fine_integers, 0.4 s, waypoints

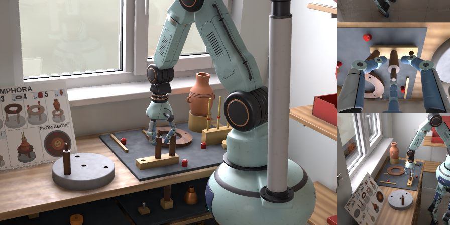R 271 -271 113, -1 1 -100, 100 1 -1, 38, tips 0 -27 147, 24 14 147, -24 13 146. Base. Camera 166 1370 830, 4 -94 -35, -100 -6 4
27135,-27057,11348,-21966,-22281,44,3835,0,-2698,14681,2373,1383,14699,-2355,1334,14611,0,0,0

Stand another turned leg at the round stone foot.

27148,-27078,9950,-21998,-22325,36,3870,0,-2698,14685,2366,1378,14704,-2361,1344,14607,-13,1,-1
